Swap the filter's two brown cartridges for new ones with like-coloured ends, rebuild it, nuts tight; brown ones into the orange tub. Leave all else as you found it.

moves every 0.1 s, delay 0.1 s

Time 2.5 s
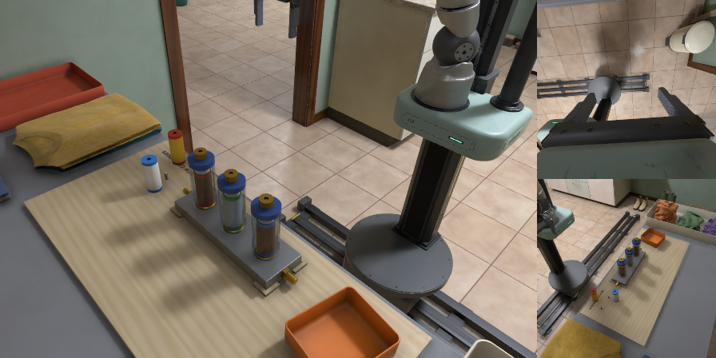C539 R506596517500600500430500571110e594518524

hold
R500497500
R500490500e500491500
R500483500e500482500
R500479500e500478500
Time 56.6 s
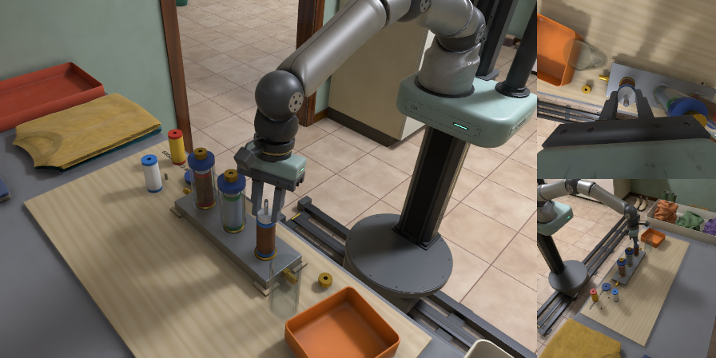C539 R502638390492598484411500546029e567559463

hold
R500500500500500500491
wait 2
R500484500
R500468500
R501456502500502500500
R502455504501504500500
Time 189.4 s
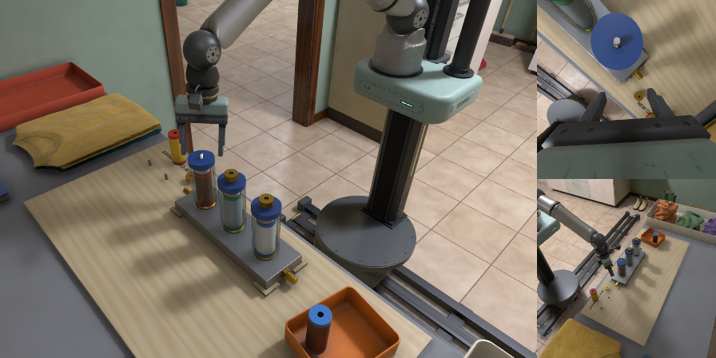C539 R466639443493598482400493500072e530548512

R504468467493514499500
R501471467492514499500
R500481472492515499500
R500494479492514498500
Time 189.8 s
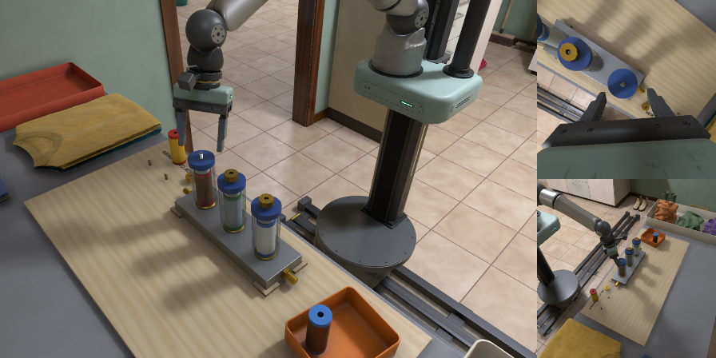C539 R467627428489595472403497526072e533547508

R500508489494511498500
R499517496496508499500
R500515499497504500500
R500508501
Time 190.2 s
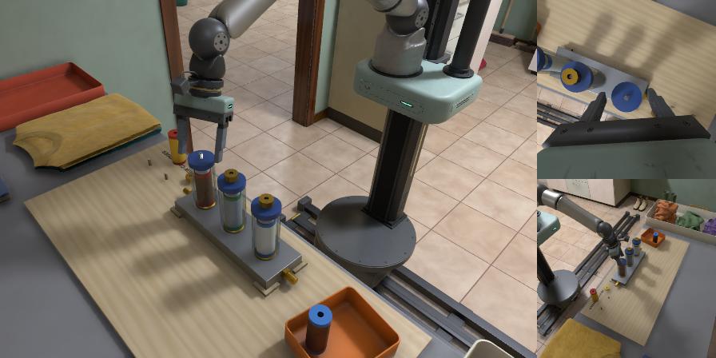C539 R467632426488594468406500535072e533548507

R499503501
R500502500
hold
R501500500500500500475
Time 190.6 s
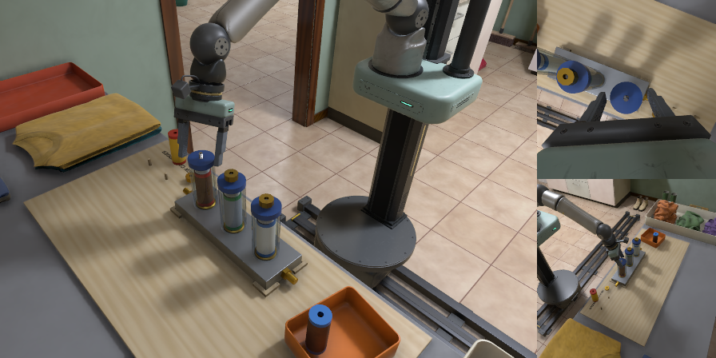C539 R467633426488594468406500535072e533548508

R500500500
hold
hold
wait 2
R500485500
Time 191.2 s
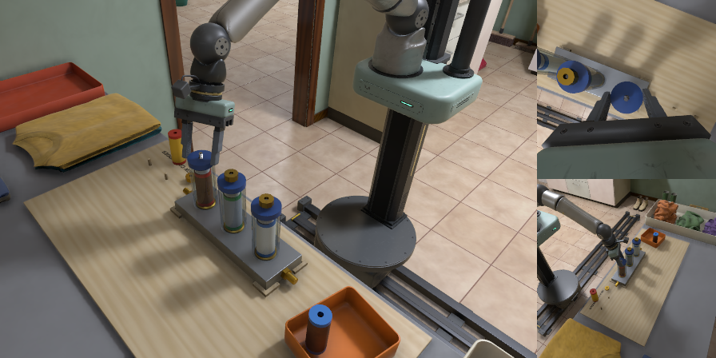C539 R467633426488594468406500535056e533548508

R500469500
R497461502500502500500
R492465504500505500500
R484480508500508500500
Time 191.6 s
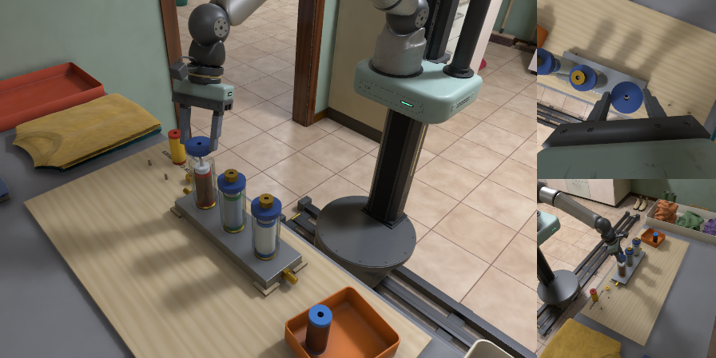C539 R466620427487594468407500537056e535544509

R477499512500511500500
R471519515500512500500
R468531517500511500500
R470539517500511500500
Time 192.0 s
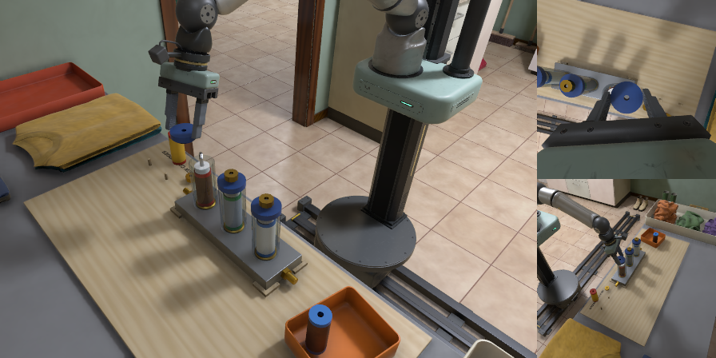C539 R454624433482594471415500553056e531550508

R471542516500512500500
R474543514500512500500
R476544513500511501500
R480547511500511501500
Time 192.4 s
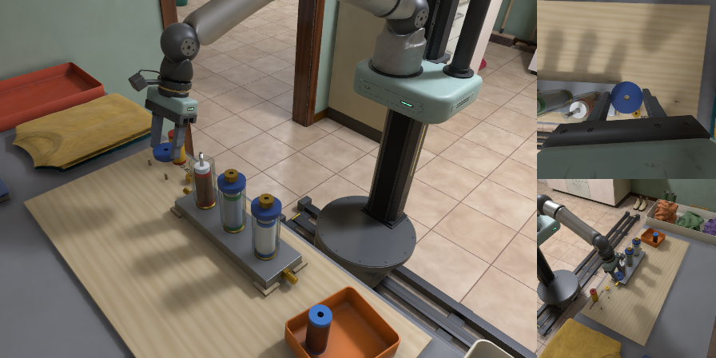C539 R443641439478594474425500566056e525563507

R483547509500511500500
R489545506500509500500
R493540504500506501500
R497529502500503501500
